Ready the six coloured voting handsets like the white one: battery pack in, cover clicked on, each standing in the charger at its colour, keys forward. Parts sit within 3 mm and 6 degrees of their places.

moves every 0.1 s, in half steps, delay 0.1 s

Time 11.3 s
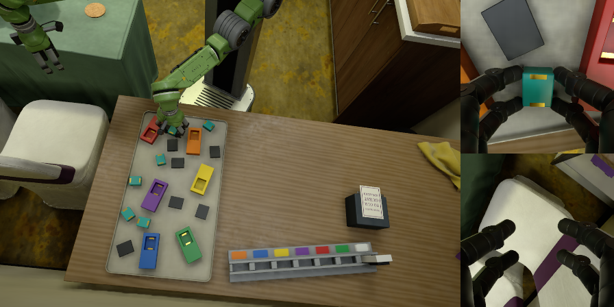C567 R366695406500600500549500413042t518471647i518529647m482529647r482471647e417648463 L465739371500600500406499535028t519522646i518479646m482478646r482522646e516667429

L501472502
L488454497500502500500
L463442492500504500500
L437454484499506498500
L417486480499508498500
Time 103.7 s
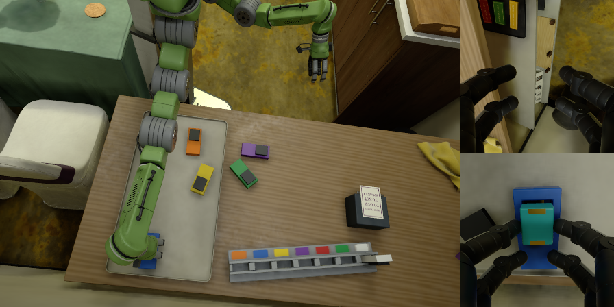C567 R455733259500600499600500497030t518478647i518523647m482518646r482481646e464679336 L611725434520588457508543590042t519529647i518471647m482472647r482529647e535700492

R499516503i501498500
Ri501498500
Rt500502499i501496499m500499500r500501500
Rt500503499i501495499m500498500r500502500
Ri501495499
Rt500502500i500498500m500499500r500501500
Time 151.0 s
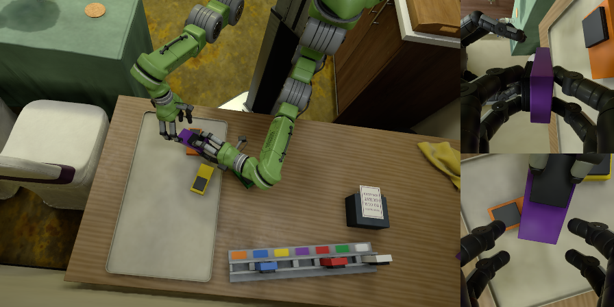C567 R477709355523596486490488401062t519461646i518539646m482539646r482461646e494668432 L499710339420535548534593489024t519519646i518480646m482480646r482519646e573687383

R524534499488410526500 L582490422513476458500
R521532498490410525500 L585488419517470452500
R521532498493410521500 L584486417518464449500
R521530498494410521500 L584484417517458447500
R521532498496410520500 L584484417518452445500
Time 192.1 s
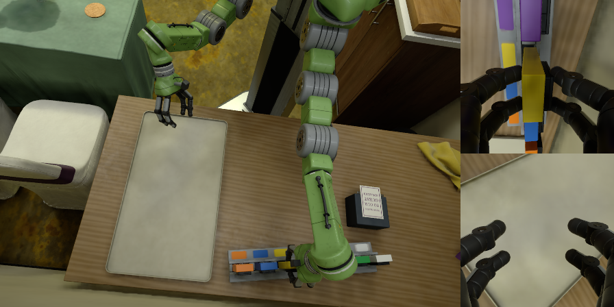C567 R474701362523580445439468427062t518461646i518539647m482539647r482461646e497688453 L567708247500600491506491401023t518519646i518480646m482480646r482519646e574663329

hold
L496502506501500497500
L495512507503500496500
L496522506503500496500
L498528505
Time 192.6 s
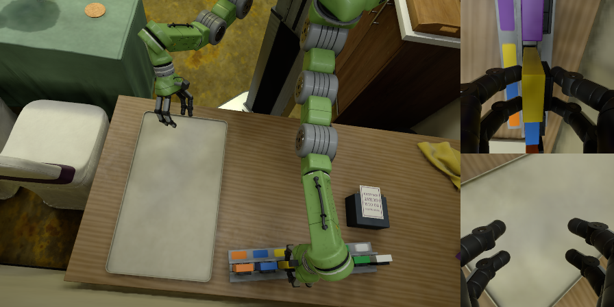C567 R474701362523580445439468427062t518461646i518539647m482539647r482461646e497688453 L566712248502600493506492400023t518519646i518480646m482480646r482519646e573663328

L500528504t500480491
L500526504
L503518505
L500508504
L500502504
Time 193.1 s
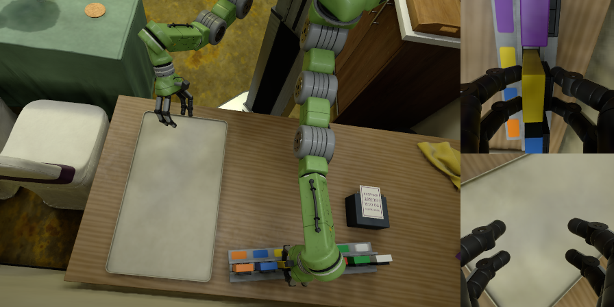C567 R474701362523580445439468427062t518461646i518539647m482539647r482461646e497688453 L566717248502600492505492400024t518519646i518480646m482480646r482519646e573666329

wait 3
L500500504t500489496i500517493m500517494r500485494
L500498504t500499500i500501500m500501500r500499500
Lt500501500i500499500m500499500r500501500
Lt500501500i500499500m500498500r500501500
Lt500502500i500499500m500499500r500501500
Lt500502500i500498500m500498500r500502500
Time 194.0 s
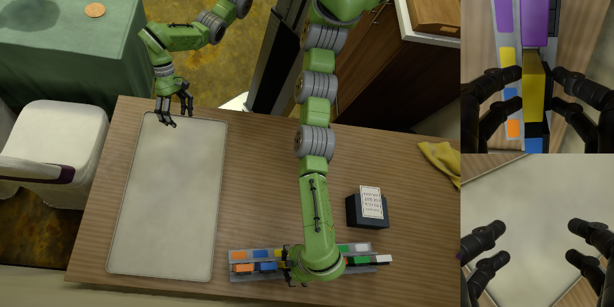C567 R474701362523580445439468427062t518461646i518539647m482539647r482461646e497688452 L566717248502600492505492400029t518522646i518478646m482477646r482522646e573666329

L500496504t500508500i500492500m500493500r500508500
L500490504r500508500
L500474504
L501456506498500501500i500498500
L503430514492500502500
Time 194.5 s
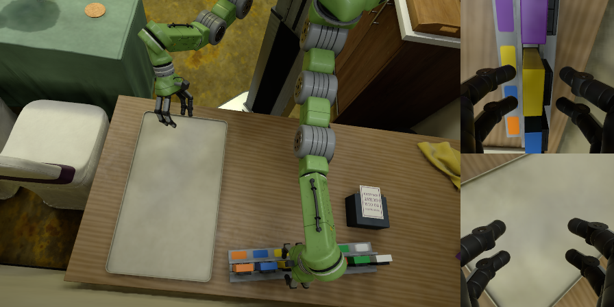C567 R474701362523580445439468427062t518461646i518539647m482539647r482461646e497688453 L566712248502600492505492401044t518530646i518470646m482471646r482530646e573664329

L504412527483500502500
L506408548474500502500
L507418564470500501500
L506438557477500502500
L504456540487502502500
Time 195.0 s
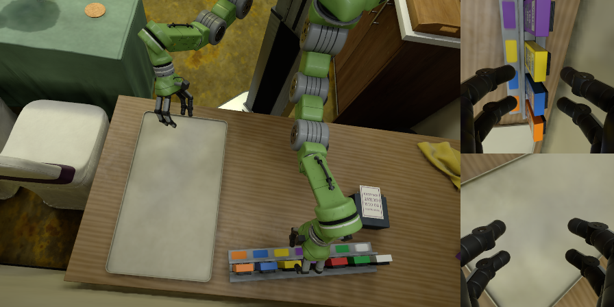C567 R474701363523580445439468427062t518461646i518539647m482539647r482461646e497688452 L567692258500595470506470405044t518530646i518470646m482470646r482530646e574676340

Re499502498 L503478521e502492517
L502494508500500500500
hold
hold
hold
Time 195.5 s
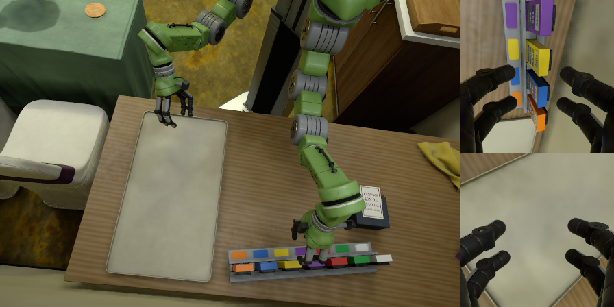C567 R474701362523580445439468427062t518461646i518539647m482539647r482461646e497688452 L568689260500595468506468405044t518530646i518470646m482470646r482530646e575675343

L500496504
L500496504
L497496504
hold
hold
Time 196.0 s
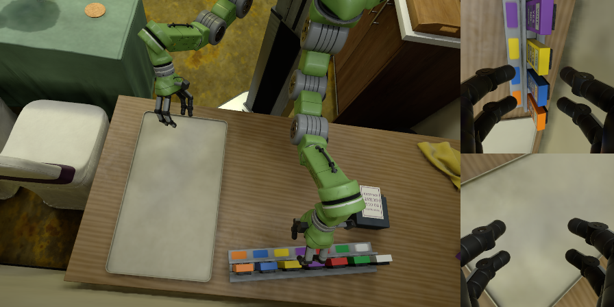C567 R474701362523580445439468427062t518461646i518539647m482539647r482461646e497688452 L567689260500595468506468405044t518530646i518470646m482470646r482530646e574675343

hold
hold
hold
hold
hold
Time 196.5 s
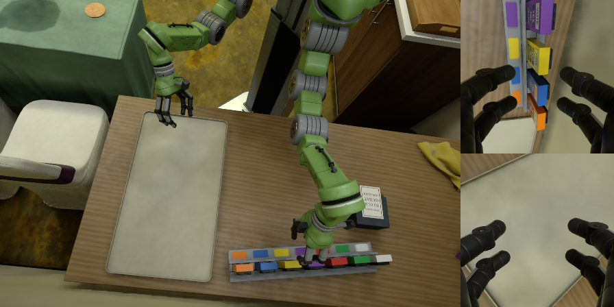C567 R474701362523580445439468427062t518461646i518539647m482539647r482461646e497688452 L567689260500595468506468405044t518530646i518470646m482470646r482530646e574675343

hold
hold
hold
hold
hold
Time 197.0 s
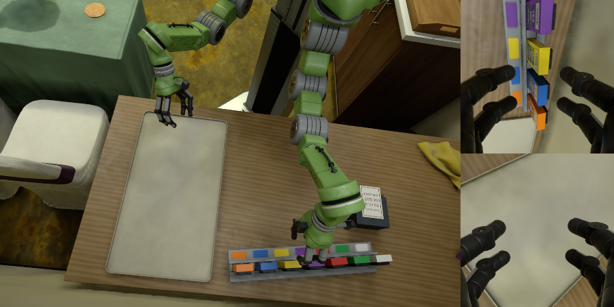C567 R474701362523580445439468427062t518461646i518539647m482539647r482461646e497688452 L567689260500595468506468405044t518530646i518470646m482470646r482530646e574675343

done
